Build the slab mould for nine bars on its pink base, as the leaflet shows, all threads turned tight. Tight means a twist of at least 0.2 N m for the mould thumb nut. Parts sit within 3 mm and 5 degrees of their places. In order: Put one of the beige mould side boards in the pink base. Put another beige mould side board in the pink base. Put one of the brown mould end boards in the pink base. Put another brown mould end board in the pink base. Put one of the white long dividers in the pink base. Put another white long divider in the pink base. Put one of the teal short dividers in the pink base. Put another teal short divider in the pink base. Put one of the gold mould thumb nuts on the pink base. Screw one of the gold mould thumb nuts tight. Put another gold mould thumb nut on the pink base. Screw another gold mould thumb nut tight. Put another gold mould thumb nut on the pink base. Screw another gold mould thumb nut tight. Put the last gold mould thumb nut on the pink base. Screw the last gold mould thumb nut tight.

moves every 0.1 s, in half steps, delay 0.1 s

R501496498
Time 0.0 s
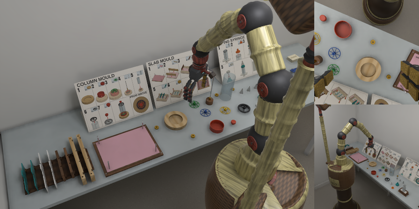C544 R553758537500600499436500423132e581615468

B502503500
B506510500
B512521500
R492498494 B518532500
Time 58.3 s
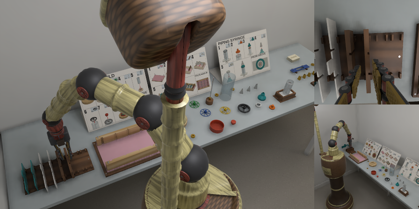C544 R387805473501600499590499543025e450658438

hold
hold
hold
R503498503
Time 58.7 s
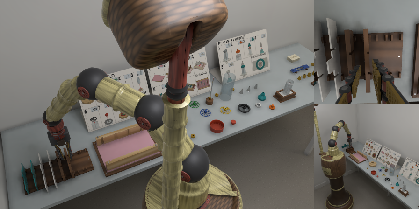C544 R387805473501600500590500543025e450658437

hold
hold
hold
R504520501
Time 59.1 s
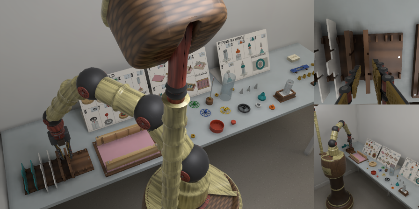C544 R387805473501600500590500543025e450658438

R503544505
R505560505
R501550504
R504530499
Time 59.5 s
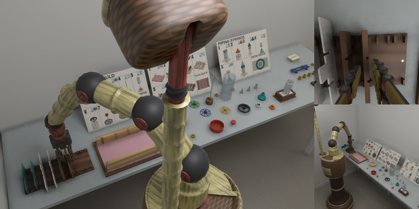C544 R387814474501600499590499543025e448664439

hold
hold
hold
hold
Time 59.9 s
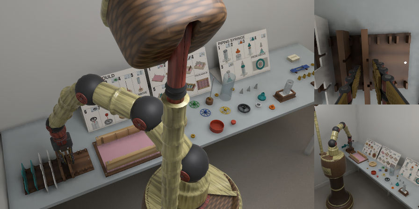C544 R387816474501600500590500543025e447667440

hold
R502498500500500500475
hold
hold
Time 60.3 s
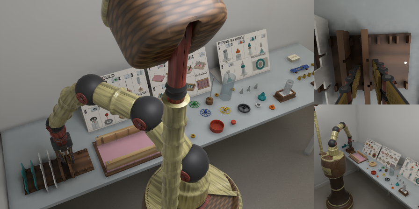C544 R387817474501600500590500543025e447667440

hold
hold
hold
hold
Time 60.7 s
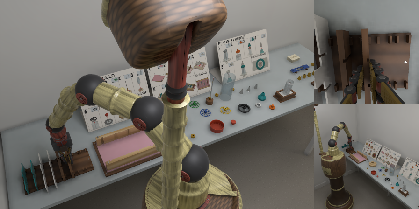C544 R387817474501600500590500543012e447667440

hold
hold
hold
R502492501
